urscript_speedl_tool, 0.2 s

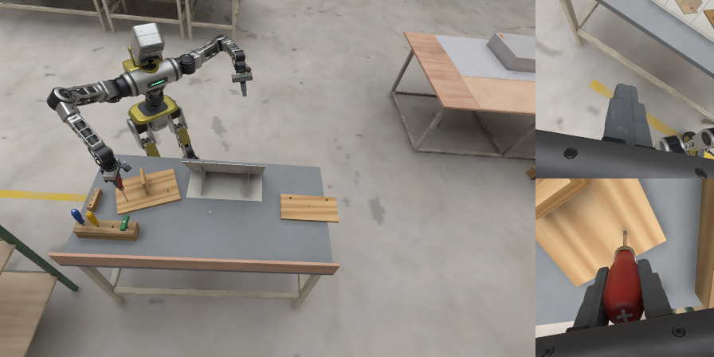R -606 1249 871, 1 100 0, 7 0 -100, 27. L -26 1127 1464, 21 82 -53, -93 0 -36, 0. Base. Camera 1437, 8 79 60, 100 -10 0

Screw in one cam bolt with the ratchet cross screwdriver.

speedl(in_tool([0.000, 0.002, 0.001, 0.01, -0.03, 0.06]), a=5) # right
rq_move(255) # right
speedl(in_tool([0.000, 0.000, 0.000, 0.00, 0.00, 0.00]), a=5) # left
rq_move(255) # left
set_base([0.000, 0.000, 0.00])
